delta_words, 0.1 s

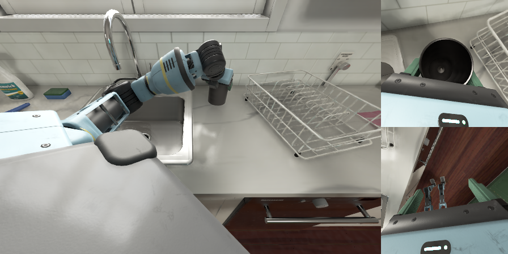R 423 131 -13, 0 100 0, 71 0 -71, 110. L 128 296 554, 32 73 60, 88 1 -47, 81. Camera 1318, 0 71 70, 100 0 0

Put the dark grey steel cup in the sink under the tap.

R right 0 L left 39 up 4 near 42 tipaway 0 close 13
